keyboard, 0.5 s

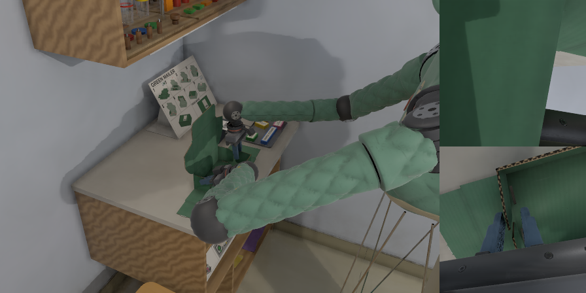R 88 992 1444, 12 99 -6, -44 0 -90, 24. L -56 990 1255, -78 49 38, -44 0 -90, 2. Base. Camera 1048, 0 55 84, 100 -1 0

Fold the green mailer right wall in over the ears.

R> d22 r51 w61 i3 j7 x24 L> s1 x2
